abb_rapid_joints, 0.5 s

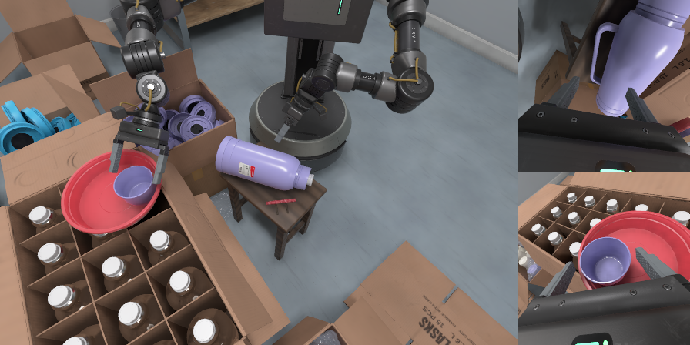R joints 89 41 -91 73 -39 -30 -67, 810 -376 707, 82 -8 -56, -9 -100 0, 110. L joints 67 10 -85 112 -73 -45 74, 454 -52 530, 36 -41 -84, 88 -14 45, 85. Torso joints 400. Camera 1130 4 1277, -55 -12 -83, -19 98 -1
T_ROB_R: MoveAbsJ [89.3,41.3,-90.8,73.1,-39.1,-30.0,-67.2], vmax, fine, tool0;
T_ROB_R: g_MoveTo 110.0;
T_ROB_L: MoveAbsJ [67.5,10.0,-84.9,112.5,-72.9,-45.0,74.5], vmax, fine, tool0;
T_ROB_L: g_MoveTo 84.7;
Set_torso [399.7];

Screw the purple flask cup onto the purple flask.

T_ROB_R: MoveAbsJ [88.2,38.9,-91.6,67.5,-36.0,-27.8,-69.6], vmax, fine, tool0;
T_ROB_L: MoveAbsJ [76.1,9.1,-89.3,113.7,-71.7,-39.1,80.9], vmax, fine, tool0;
T_ROB_L: g_MoveTo 110.0;
